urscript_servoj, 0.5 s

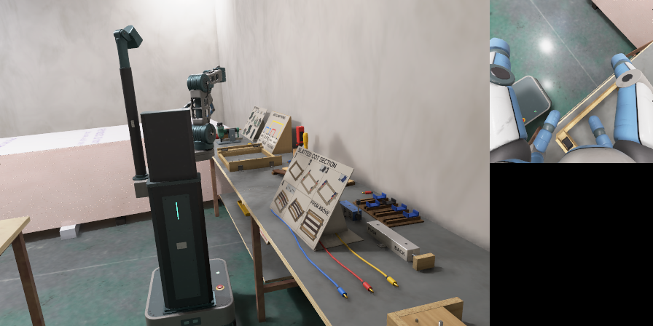R joints 75 -38 -5 96 -78 62 119, 428 -160 351, 34 32 -89, 26 -94 -24, 158, tips 0 -119 142, 93 0 158, 0 58 157, -41 0 158. Torso joints 573. Base. Camera -1801 -119 597, 96 -13 -25, -15 -99 -7
servoj([1.3031, -0.6659, -0.0930, 1.6748, -1.3675, 1.0859, 2.0820])
rq_move(4)
set_thumb([0.000, -0.119, 0.142])
set_index([0.093, 0.000, 0.158])
set_middle([0.000, 0.058, 0.157])
set_ring([-0.041, 0.000, 0.158])
set_torso([0.573])
set_base([0.000, 0.000, 0.0000])

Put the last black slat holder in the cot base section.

servoj([1.3040, -0.6662, -0.0947, 1.6758, -1.3681, 1.0853, 2.0820])
rq_move(5)
set_thumb([0.000, -0.119, 0.143])
set_base([-0.156, 0.003, -0.0406])
